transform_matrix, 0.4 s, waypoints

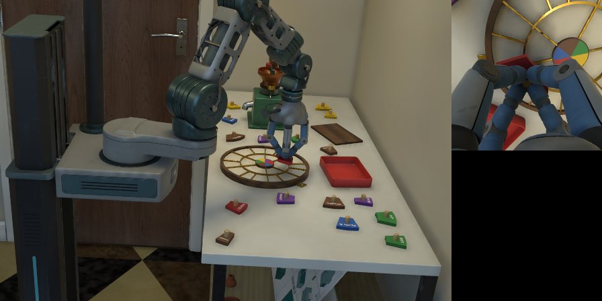R 481 206 81, 0 0 -100, 12 99 0, 7, tips 0 -12 157, 13 0 157, 0 13 157, -13 0 157. Base. Camera 261 -1421 783, 3 92 -40, 100 0 6
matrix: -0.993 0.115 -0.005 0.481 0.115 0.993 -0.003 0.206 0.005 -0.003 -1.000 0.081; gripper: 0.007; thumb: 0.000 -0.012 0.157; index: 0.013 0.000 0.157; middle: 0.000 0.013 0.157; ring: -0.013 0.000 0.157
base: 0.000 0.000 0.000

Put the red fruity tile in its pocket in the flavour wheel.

matrix: -0.977 0.215 -0.005 0.476 0.215 0.977 0.000 0.254 0.005 -0.001 -1.000 0.058; gripper: 0.000; thumb: 0.000 -0.002 0.151; index: -0.004 0.000 0.147; middle: 0.000 -0.003 0.147; ring: 0.004 0.000 0.147
